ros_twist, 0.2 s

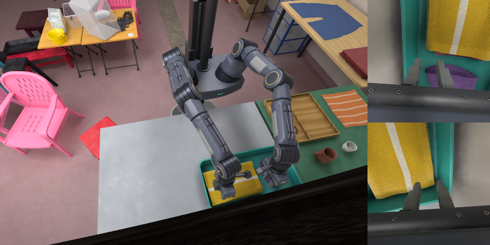R 741 -116 112, 24 1 -97, 97 0 24, 28. L 735 106 113, 23 0 -97, -97 -1 -23, 28. Base. Camera 839 -317 951, -50 11 -86, 20 98 1

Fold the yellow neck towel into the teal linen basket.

right_twist: {linear: {x: -0.083, y: 0.004, z: 0.186}, angular: {x: 0.00, y: 0.00, z: 0.00}}
right_gripper: {position: 0.034}
left_twist: {linear: {x: -0.088, y: -0.005, z: 0.187}, angular: {x: 0.00, y: 0.00, z: 0.00}}
left_gripper: {position: 0.034}
cmd_vel: {linear: {x: 0.000, y: 0.000}, angular: {z: 0.00}}
